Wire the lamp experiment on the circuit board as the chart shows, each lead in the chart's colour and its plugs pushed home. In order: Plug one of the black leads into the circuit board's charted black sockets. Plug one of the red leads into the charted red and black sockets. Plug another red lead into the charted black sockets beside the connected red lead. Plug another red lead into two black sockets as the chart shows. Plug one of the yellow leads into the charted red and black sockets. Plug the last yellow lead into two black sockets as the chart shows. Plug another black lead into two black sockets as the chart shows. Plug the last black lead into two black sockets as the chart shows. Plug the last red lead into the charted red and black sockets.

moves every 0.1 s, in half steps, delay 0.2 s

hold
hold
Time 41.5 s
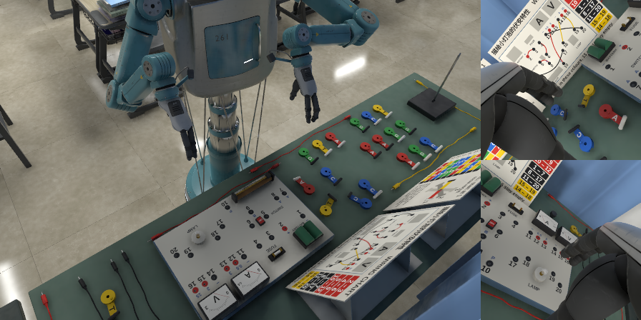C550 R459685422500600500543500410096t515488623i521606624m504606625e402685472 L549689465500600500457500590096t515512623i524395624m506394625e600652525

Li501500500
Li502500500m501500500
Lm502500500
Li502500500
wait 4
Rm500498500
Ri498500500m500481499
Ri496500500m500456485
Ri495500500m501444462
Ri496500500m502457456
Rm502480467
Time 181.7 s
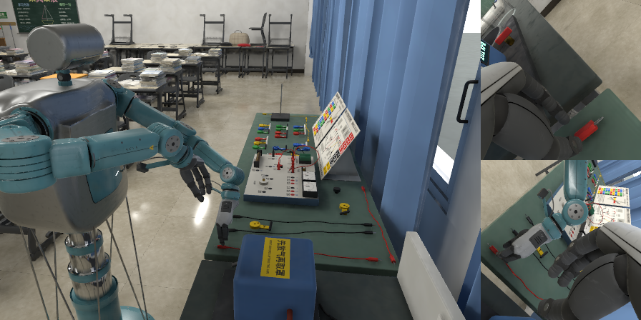C523 R474612461533594493522500598026t515526624i524568625m507567626e405559391 L486678500500600500514500599009t515470624i516436625m506456574e443607570

hold
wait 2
L491506500
L481512501
L480516503
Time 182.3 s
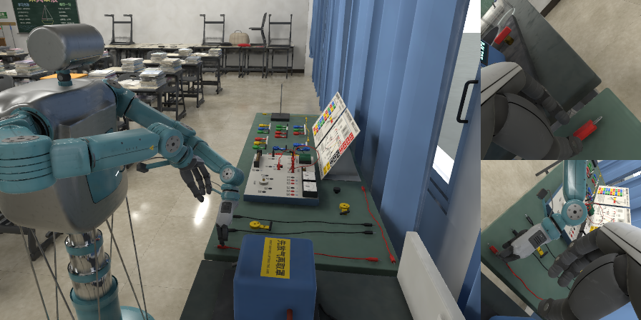C523 R474612461533594493522500598026t515526624i524568625m507567626e405559391 L486678500500600500514500599009t515470624i516436625m506456574e443608570

L483516502
L490516502
L497512501
L500508500
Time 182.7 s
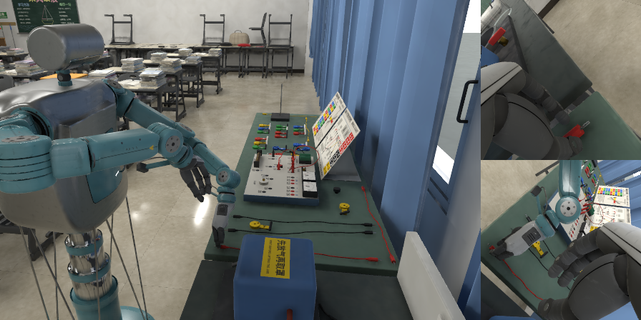C523 R474612461533594493522500598026t515526624i524568625m507567626e405559391 L482681501500600500514500599009t515470624i516436625m506456574e442610572

L500506500
hold
hold
hold
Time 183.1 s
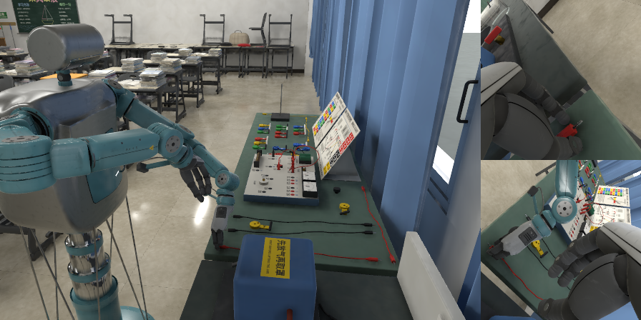C523 R474612461533594493522500598026t515526624i524568625m507567626e405559391 L481683501500600500514500599009t515470624i516436625m506456574e441611572

L500502500t500495500i500504500
L500506500
L500508500i500504500
L499510502t500496500i500505500
L499512502t500496500
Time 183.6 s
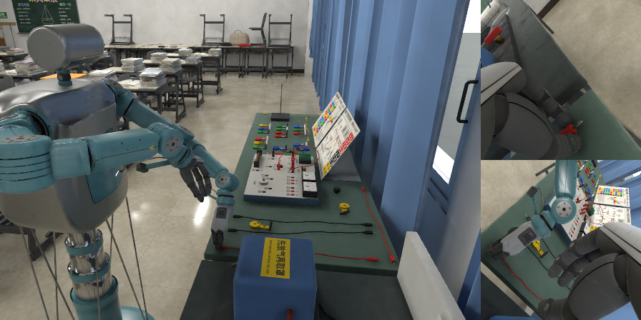C523 R474612461533594493522500598026t515526624i524568625m507567626e405559391 L481684500500600499514501599004t515467624i516439625m506456574e441611571

L501514503i501505500
Lt500498499i500503499
Lt500494498i501506498m500500498
Lm500500497
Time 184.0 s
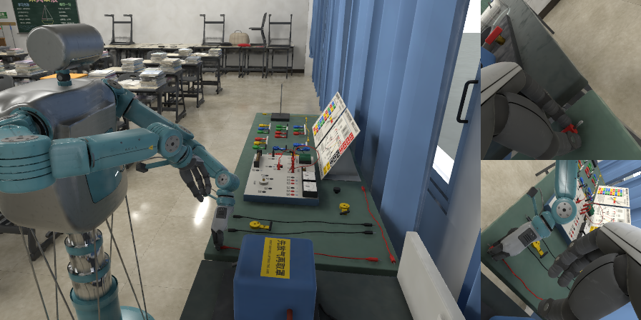C523 R474612461533594493522500598026t515526624i524568625m507567626e405559391 L482684500500600499514501599002t515466625i516441626m506456574e441611571

Lm500500497
L498514504m500500497
hold
R504502502i500499500 Lm500500497
R506508510502500505500 L498510504
R513516523505502512500 L498504504m500500497
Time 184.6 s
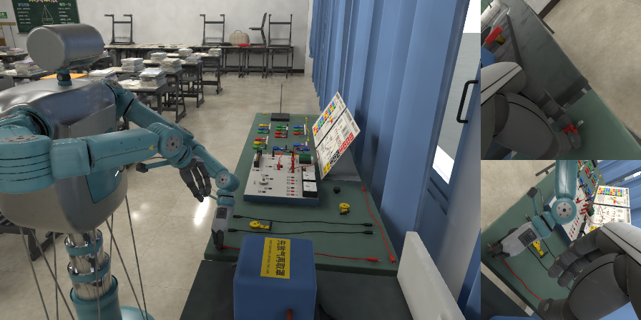C523 R474612461533594493522500598026t515526624i524568625m507567626e405559391 L482684500500600499514501599002t516466624i516442625m506456570e441611570

R525528543512502520500 L498494504501502498500
R534542564516504529500 L498480504498502495500t500494499m500500498
R542554579520504535500 L499466502495506484500
R544558587520504538500 L497458501492510473500
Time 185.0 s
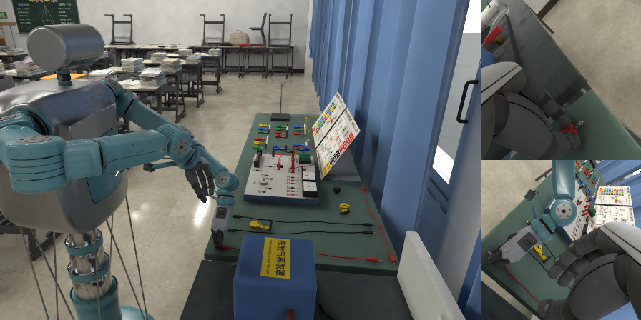C523 R477615466525597497523497597026t515526624i524567625m507567626e410561395 L481683501501600500515500599002t515466624i516442625m506456567e441611572

R541558584520506538500e565554590 L496454503486512463500e499488570
R536552572519506533500 L494452503483516455500
R527536551513504523500 L494454503484518450500
R515522531507502513500 L495456502484518450500
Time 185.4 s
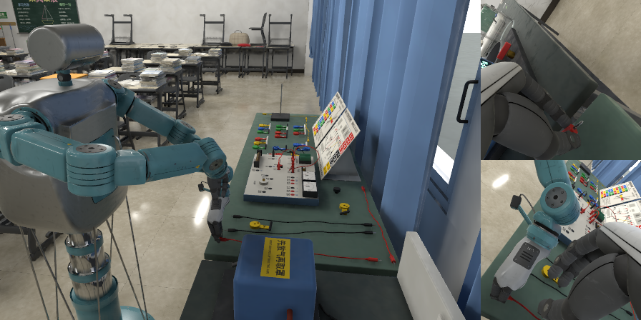C523 R485627484496599511528491596026t515526624i524567625m507567626e426572413 L482675501520598493521503598001t515465625i516442625m507456566e441609584

R507510513504502505500 L495454502482518449500
R503504504 L495456502482518449500
L496462503484516453500
L496468503487514461500
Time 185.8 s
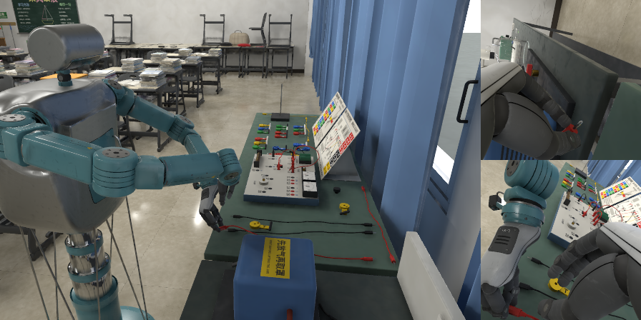C523 R488633492484597518531488594026t515526624i524567625m507567626e431578424 L482664501552582477535504593001t515465625i516442625m507456566e438608597

L499476502490510472500
L499486502494506481500
L500494500
hold
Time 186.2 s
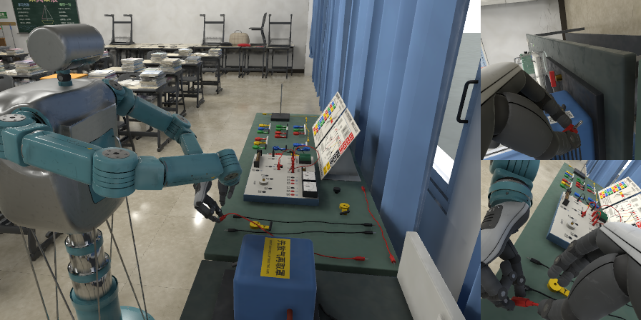C523 R488633493485597518531487594026t515526624i524567625m507567626e431579424 L482656501570561463546501589001t515465625i516442625m507456566e434610603

L502500501500500500500
L500500500
hold
hold
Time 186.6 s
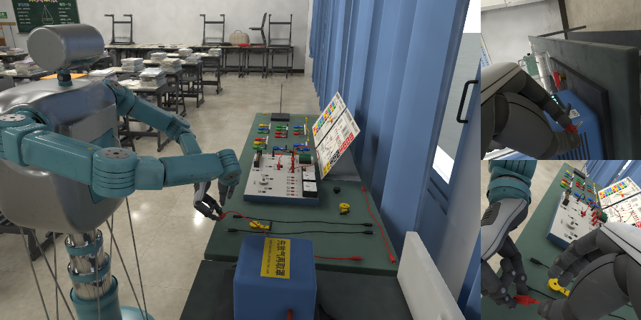C523 R488633493485597518531487594026t515526624i524567625m507567626e431579424 L482655501572557462547500588001t515465625i516442625m507456566e433610604

hold
hold
R499512502502500501500
R499526506504502500500
R497544514506504501500
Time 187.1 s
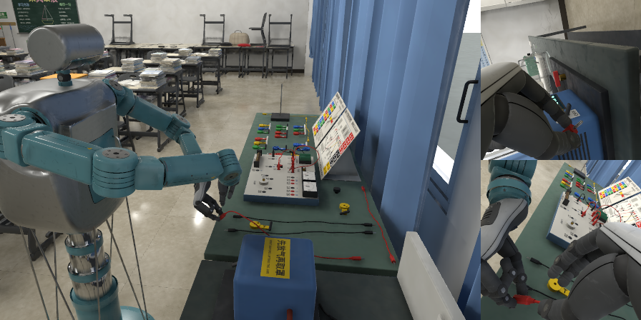C523 R488633493485597518531487594026t515526624i524567625m507567626e431579424 L482655501572557462547500588001t515465625i516442625m507456566e433610604

R497556519506504501500
R497560519504504500500
R497554514503504499500e497530514
R497538510503502499500e499518511
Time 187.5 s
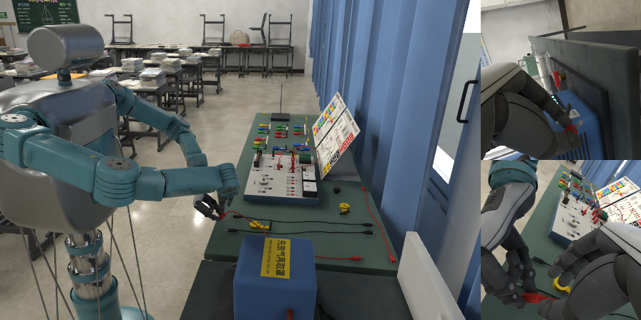C523 R487643496484596523534484593026t515526624i524567625m507567626e430585426 L482655501572557462547500588001t515465625i516442625m507456566e433610604

R498522504
R499510502 Lt501493498
hold
hold
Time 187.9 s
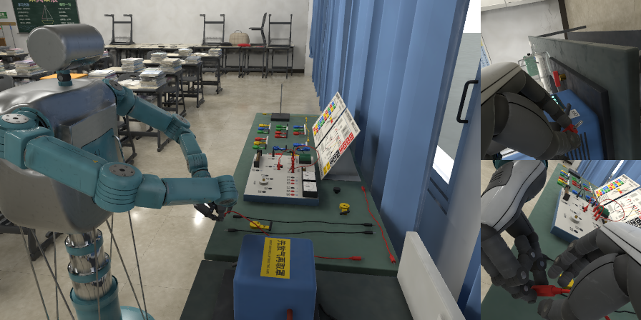C523 R487651498485596524535482592026t515526624i524567625m507567626e430590428 L482655501572557462547500588001t515465625i516442625m507456566e433610604

hold
hold
hold
hold
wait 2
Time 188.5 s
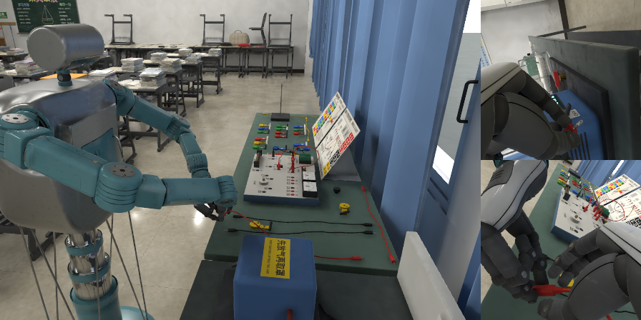C523 R487651498485596524535482592026t515526624i524567625m507567626e430590428 L482655501572557462547500588001t515465625i516442626m507456566e433610604

R497502501t500503500i500497500m500497500
R496506503t500505500i500495500m500494500
R496506503t500505500i500495500
R497504501t500505500i500494500m500494500
Rt500505500i500494500m500494500 Lt500495499i501505499
Rt500504500i500493500m500494500 Lt499496499i500504499m500500501
